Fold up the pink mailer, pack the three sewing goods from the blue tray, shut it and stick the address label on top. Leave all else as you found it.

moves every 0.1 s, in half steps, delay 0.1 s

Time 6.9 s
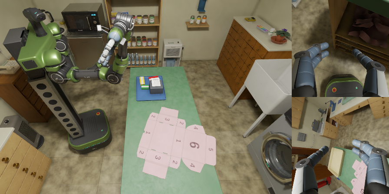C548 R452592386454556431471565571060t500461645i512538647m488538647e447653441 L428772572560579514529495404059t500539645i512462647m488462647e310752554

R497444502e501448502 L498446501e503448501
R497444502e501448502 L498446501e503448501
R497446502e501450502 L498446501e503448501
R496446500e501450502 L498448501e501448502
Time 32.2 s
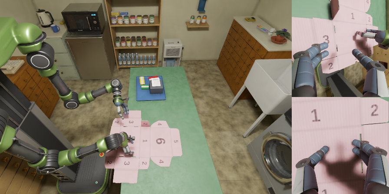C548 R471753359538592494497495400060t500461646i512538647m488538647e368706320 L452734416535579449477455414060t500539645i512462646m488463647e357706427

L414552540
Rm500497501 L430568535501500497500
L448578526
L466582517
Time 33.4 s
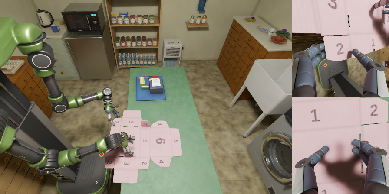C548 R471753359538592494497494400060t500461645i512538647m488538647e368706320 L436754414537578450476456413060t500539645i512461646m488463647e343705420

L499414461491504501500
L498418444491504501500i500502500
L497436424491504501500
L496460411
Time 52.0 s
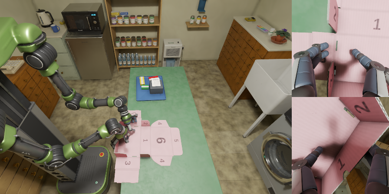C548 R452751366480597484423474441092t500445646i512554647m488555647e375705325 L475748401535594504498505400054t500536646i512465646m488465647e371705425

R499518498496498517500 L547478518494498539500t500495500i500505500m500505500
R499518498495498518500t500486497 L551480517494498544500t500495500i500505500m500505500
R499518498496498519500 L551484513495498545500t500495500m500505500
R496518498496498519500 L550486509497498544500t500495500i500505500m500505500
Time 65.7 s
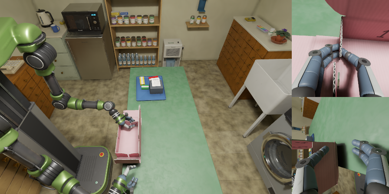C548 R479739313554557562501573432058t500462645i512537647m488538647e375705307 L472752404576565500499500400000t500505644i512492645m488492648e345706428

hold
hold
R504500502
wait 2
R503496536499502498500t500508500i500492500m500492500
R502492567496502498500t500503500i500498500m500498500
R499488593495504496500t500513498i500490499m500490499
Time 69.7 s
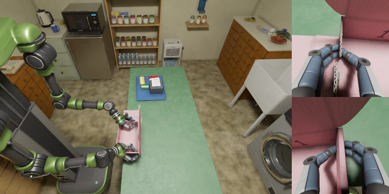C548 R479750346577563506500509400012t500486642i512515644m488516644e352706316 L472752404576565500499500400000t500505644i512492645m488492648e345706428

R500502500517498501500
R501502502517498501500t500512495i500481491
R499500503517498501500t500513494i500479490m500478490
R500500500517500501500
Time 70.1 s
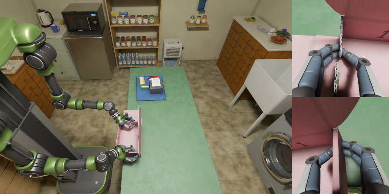C548 R479750345577563512501518402004t500490641i512510643m488513644e352706316 L472752404576565500499500400000t500505644i512492645m488492648e345706428

R500500500517500501500t500514494
R500500500515500502500i500481491
Ri500482491
R502500503507500500500t500516493
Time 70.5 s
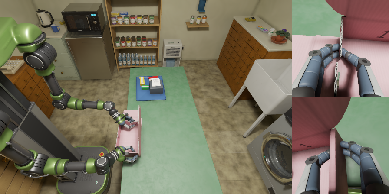C548 R479750344577562517501525403004t500488642i512507643m488512644e352706316 L472752404576565499499500400000t500505644i512492645m488492648e345706428

hold
hold
hold
R501502506488500500500t500514494i500485492m500483493
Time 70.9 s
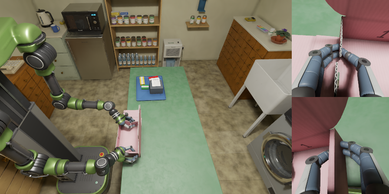C548 R479750344577562518501527404004t500488642i512507643m488512644e352706316 L472752404576565499499500400000t500505644i512492645m488492648e345706428

R501504506475500502500t500508497i500489494m500487495
R501506506463500502500t500505499i500492496m500490497
R503508508461500501500t500502500i500493497m500492498
R501514506461500501500t500501500m500492497
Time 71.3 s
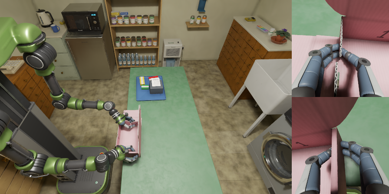C548 R479750344577564506501509400005t500487643i512508644m488510644e352706316 L472752404576565499499500400000t500505644i512492645m488492648e345706428

R501520506465500501500t500501500i500493497m500494498
R500526504473500503500t500501500i500493497m500495498
R502530503482500502500t500501500i500494497m500497499
R502530503t500504498i500499500m500500501
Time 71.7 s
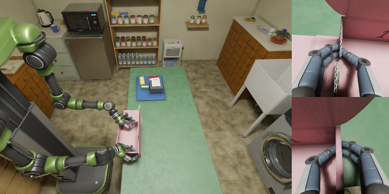C548 R479751344577564496501492400006t500485644i512509644m488508643e352706315 L472752404576565499499500400000t500505644i512492645m488492648e345706428

Rt500506498i500497500m500498501
R502526503497502499500
hold
Ri500495499m500497499
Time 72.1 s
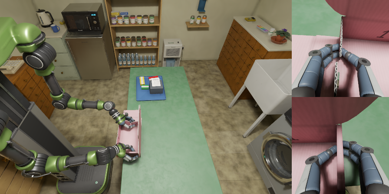C548 R479752344575566495502490400006t500487643i512510645m488509645e353706316 L472752404576565499499500400000t500505644i512492645m488492648e346706428

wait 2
L500518500t500486493i500511496m500513494
L497512499t500499500i500501500m500501500
L494508499t500501500i500499500m500499500
L491498501498502501500t500502500i500497500m500497500
L487474506493504511500t500503499i500496500m500496500
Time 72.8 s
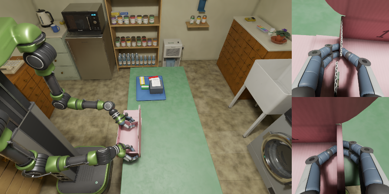C548 R479752344575566496502490400006t500487643i512510645m488508645e353706316 L472752404576565499499500400000t500508645i512490646m488491648e345706428

L484446512484506524500t500508499i500492500m500490499
L483426518479508534500t500517500i500483501m500484499
L482422523476508541500t500524501i500476501m500478499
L479426534473506540500t500522501i500479501m500480499
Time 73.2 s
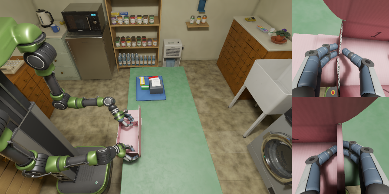C548 R479752344575566496502490400006t500487643i512510645m488508645e353706316 L469743406566574490496491401023t500519645i512479646m488480647e348706426

L475434544470504538500i500488500
L474440552466502536500t500507500
L473446555465500534500
L474460556467498530500
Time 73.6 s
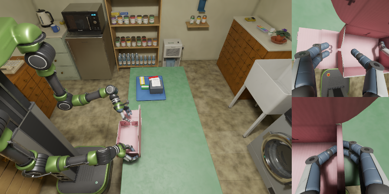C548 R479752344575566496502490400006t500487643i512510645m488508645e353706316 L463732412548584474498472404056t500537646i512463647m488464646e355706426

L475476558470496528500t500501500
L471504570471494525500
L465526583471490525500
L460544591470488524500
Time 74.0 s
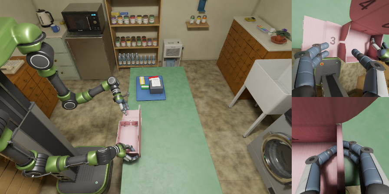C548 R479752344575566496502490400006t500487643i512510645m488509645e353706316 L457729425535584458507453412058t500538646i512463646m488463646e360706428

L464552589472488523500
L473568578480492517500
L485584563
L494598544498498504500
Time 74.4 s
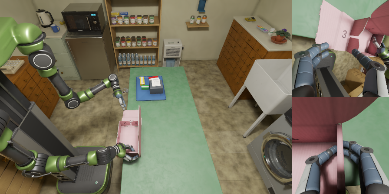C548 R479752345575566496503490400006t500487643i512510645m488509645e353706316 L452738437529581448517443420058t500538646i512463646m488463646e363706431

L498600527
L500584504
L503560486
L503534463
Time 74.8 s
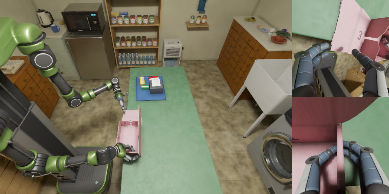C548 R479752345575566496503490400006t500487643i512510645m488509645e353706316 L451753441529580448518442420058t500538646i512463646m488463646e365706432

L503512448
L508474452500500500500
L515440467
L531418478
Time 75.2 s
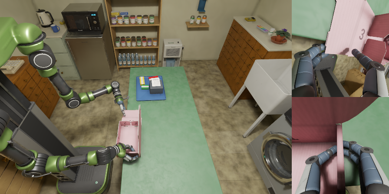C548 R479752345575566496503490400006t500487643i512510645m488509645e353706316 L452752433529581448518443420058t500538646i512463646m488463646e362706429

L541412479
L551414473
L553416464
L551420456
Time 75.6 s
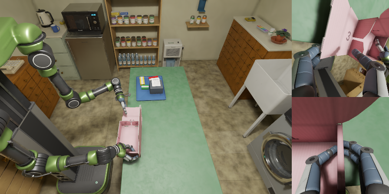C548 R479752345575566495502490401006t500487643i512511645m488509645e353706316 L458739430529581448518443420059t500538646i512462646m488462646e365706431

L546422450500500500500m500502500
L536430437504500502500m500503500
L526438425509500504500
L514450418512500504500m500504500
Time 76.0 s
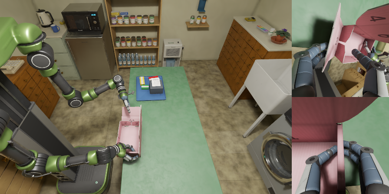C548 R479752345575566495502490401006t500487643i512511645m488509645e353706316 L465726421528582450518444419059t500538646i512463646m488461647e369706431

L508462415514502503500m500504500
L502474416514504503500m500504500
L502482423514506503500m500504500
L502490447
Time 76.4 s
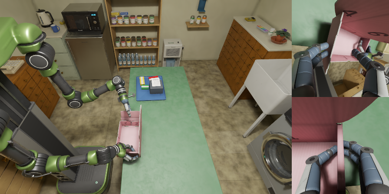C548 R479752345575566495502490401006t500487643i512511645m488509645e353706316 L466720406525587457518452414058t500538646i512463646m488462647e369706429

L502496473506504501500
hold
hold
hold
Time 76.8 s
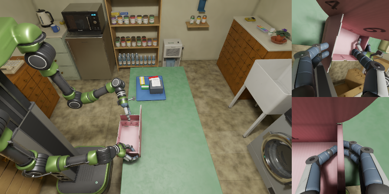C548 R479752345575566495502490401006t500487643i512511645m488509645e353706316 L466719401524588459517455412058t500538646i512463646m488464647e370706429

L504504472
L505508445500502500500
L504518424500504500500
L503530422
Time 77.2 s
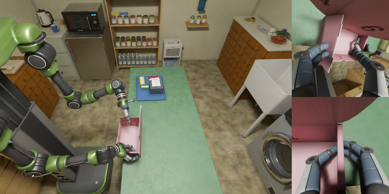C548 R479752345575566495502490401006t500487643i512511645m488509645e353706316 L467720394523588459516455412058t500538646i512463646m488462647e370706428

L501546431
L501560441m500504499
L499572458m500504499
L502574473
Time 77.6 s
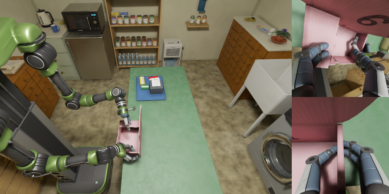C548 R479752345575566495502490401006t500487643i512511645m488509645e353706316 L467729384523588459515455412057t500538646i512463646m488465646e368706426

L501556487
L503528501497500499500
L511486536493504488500m500499501
L521456574487508475500m500497501
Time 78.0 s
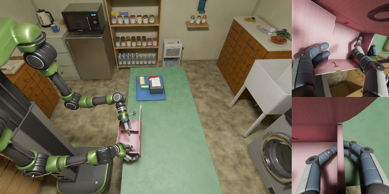C548 R479752345575566495502490401006t500487643i512511645m488509645e353706316 L468733385525587457513453413056t500538646i512464646m488467646e367706426

L525440600483510468500
L528442608483510468500m500495501
L530460611484504475500m500495501
L534480614484498479500
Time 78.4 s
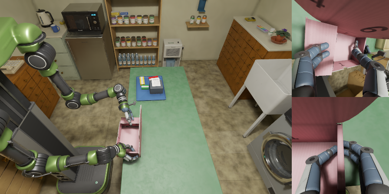C548 R479752345575566495502490401006t500487643i512511645m488509645e353706316 L472725401536577448501444417057t500538646i512463646m488464647e368706429

L536496621485494483500m500497500
L538504625484492486500
L536508621485490488500m500501500
L531512610486490490500
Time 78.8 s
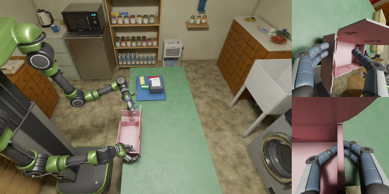C548 R479752345575566495502490401006t500487643i512511645m488509645e353706316 L478724424546567442499436423058t500538646i512463646m488461647e374705434

L525522586489492490500m500502500
L517536560489492493500
L510566539487494494500
L505588527485494495500
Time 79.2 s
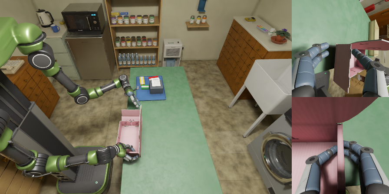C548 R479752345575566495502490401006t500487643i512511645m488509645e353706316 L481730434551561440498431428058t500538646i512463646m488463647e378704438

L503572517488496496500
L503542508
L501514502497498499500
hold
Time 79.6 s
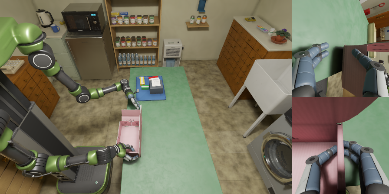C548 R479752345575566495502490401006t500487643i512511645m488509645e353706316 L481739436554557437498427432058t500538646i512463646m488463647e379703440

hold
hold
L500496467502498499500t500492500i500508500m500509500
L499492434505496497500t500496499i500502500m500503499
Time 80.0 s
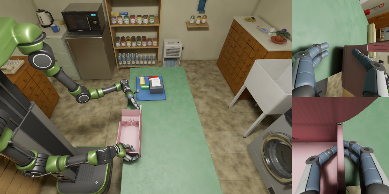C548 R479752345575566495502490401006t500487643i512511645m488509645e353706316 L481738435554557438499427432056t500537646i512464646m488464647e378703439

L497488409506496494500t500487497i500510498m500510498
L498486402506494494500t500495500i500505500m500505500
L497490401506492491500
L496496403510490489500t500500502i500503501m500503501
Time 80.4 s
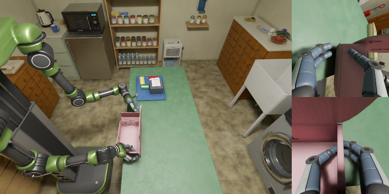C548 R479752345575566495502490401006t500487643i512511645m488509645e353706316 L481736419558557442499429429039t500528645i512472646m488472646e370706432

L496508411516490488500t500491498i500507499m500508499
L497516424522488486500t500480494i500515497m500515496
L498522444531488485500t500501500i500500501m500501500
L497524462537490484500t500507502i500496501m500496501
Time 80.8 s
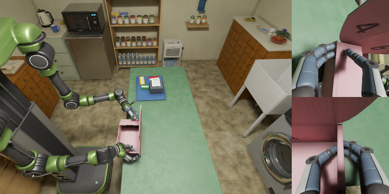C548 R479752345575566495502490401006t500487643i512511645m488509645e353706316 L480738406566559454499439421018t500516642i512481645m488480645e360706427

L497526476543494485500t500514504m500492502
L500526481545494486500t500510502m500495501
L500528486546496487500
L500530486547496489500t500503501
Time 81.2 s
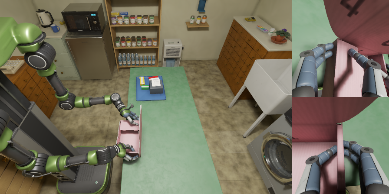C548 R479752345575566495502490401006t500487643i512511645m488509645e353706316 L480742403573563472498462408041t500531646i512474646m488471647e355706427

L500532488547498492500t500496500i500502500m500502500
L503532489548498494500t500492498i500504499m500505499
L501536490549500495500t500492498
L501536490547500496500i500505499m500507499
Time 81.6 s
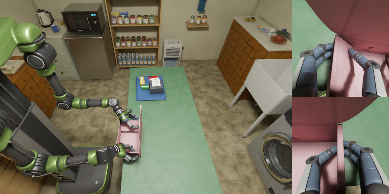C548 R479752345575566495502490401006t500487643i512511645m488509645e353706316 L480746401576564491498489401035t500526645i512475646m488472647e352706427

L500528493532500499500t500496500i500506499m500507499
Lt500497500
hold
Lt500501500i500506499m500504499
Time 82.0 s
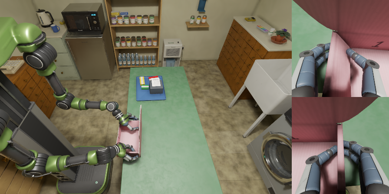C548 R479752345575566495502490401006t500487643i512511645m488509645e353706316 L480749401577563501498504400032t500523644i512474646m488474646e352706427

Lt500502500i500505499m500502499
Lt500503501i500504500m500501500
L502510499497500502500t500496499i500512497m500508498
L503508501492500503500t500492498i500515496m500511498
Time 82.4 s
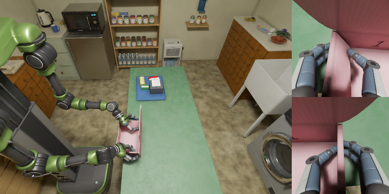C548 R479752345575566495502490401006t500487643i512511645m488509645e353706316 L480749401577563501498503400035t500525645i512473647m488473646e352706427

L502508503488500503500t500490497i500516495m500512497
L500506504485500502500t500490497i500516496m500512497
L500506504483502503500i500515496m500512497
L500506504483502503500t500491498i500516496m500513497
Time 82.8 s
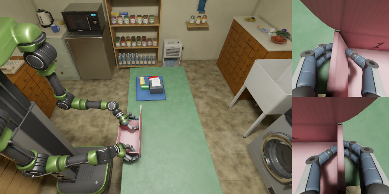C548 R479752345575566495502490401006t500487643i512511645m488509645e353706316 L480749402577563496498497400024t500519643i512478645m488477646e352706427

L500506504482502502500t500492498m500513497
L500506504482500502500t500490497i500516495m500514496
L499506503482500502500t500490497i500516495m500514496
L499506503483500503500t500489496m500514496
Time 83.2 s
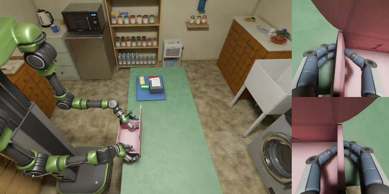C548 R479752345575566495502490401006t500487643i512511645m488509645e353706316 L480749403577563490498487401017t500517643i512483645m488481645e352706427

L500506504483500503500t500488495m500514495
L500506504482500502500t500486494i500514495m500515495
L499506506482500502500i500514495
L500506507482500502500t500485494
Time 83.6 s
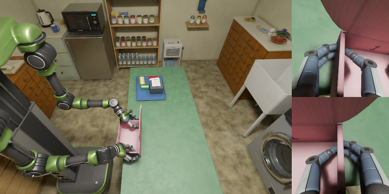C548 R479752345575566495502490401006t500487643i512511645m488509645e353706316 L480749404577562485498479402016t500517643i512486644m488482645e353706427

L500504507485500502500t500484493m500515495
L500504504t500482492
Lt500481492i500512495m500515495
Lt500480491i500513495
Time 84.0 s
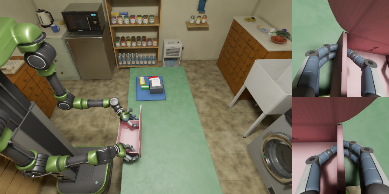C548 R479752345575566495502490401006t500487643i512511645m488509645e353706316 L480749404577561481497474404015t500518644i512487644m488483645e353706427

Li500513494m500516494
Lt500479490i500514494m500517494
L501504502498500501500t500483493i500511496m500513496
L500506500511500503500t500494498i500504499m500504499
